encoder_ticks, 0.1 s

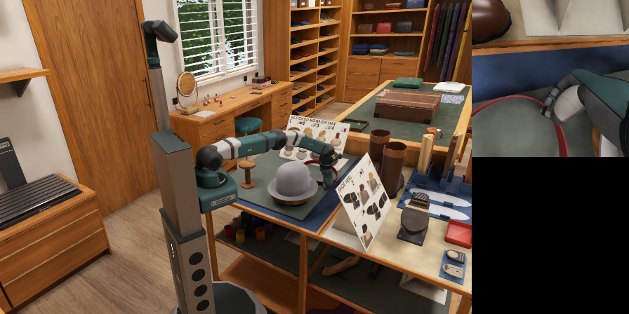R joints 0 83 36 60 119, 758 25 782, 29 53 -80, -38 -70 -60, 0, tips 16 30 122, 20 41 113, 5 41 110. Torso joints 674. Base. Camera -380 -1089 1698, 42 81 -42, 87 -48 -6
2045,2997,2459,2736,3398,0,16,30,122,20,41,113,5,41,110,674,0,0,2048

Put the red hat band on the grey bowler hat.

2045,2981,2476,2735,3398,0,17,45,117,20,36,110,5,39,110,674,0,0,2048
